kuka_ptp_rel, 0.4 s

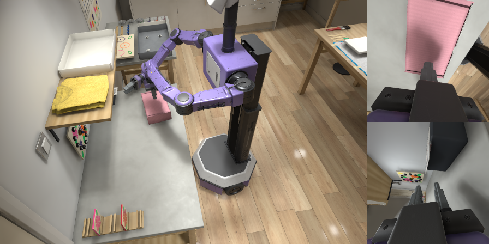R joints 60 66 81 82 70 -42 -78, 628 -327 70, 84 54 -5, 12 -27 -95, 30. L joints 86 -1 94 77 -59 -113 24, 464 -107 149, 3 0 -100, -100 1 -3, 0. Torso joints 744. Base. Camera 563 1034 1150, -15 -65 -74, -96 29 -6

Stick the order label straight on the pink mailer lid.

R: PTP_REL {A1 -4.90, A2 -0.12, A3 6.25, A4 2.30, A5 20.47, A6 0.69, A7 -8.46}
